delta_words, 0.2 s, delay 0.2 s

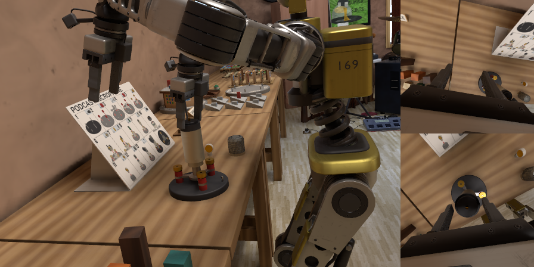R -61 238 960, -16 98 11, 57 0 82, 66. L -222 108 786, -32 94 12, 33 -1 94, 67. Base. Camera 1256, -4 28 96, 99 13 0

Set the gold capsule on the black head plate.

R up 54 away 27 ccw 4 tipleft 1 open 1 L right 18 down 20 away 40 tipnear 1 ccw 1 tipright 2 close 24 B500500500
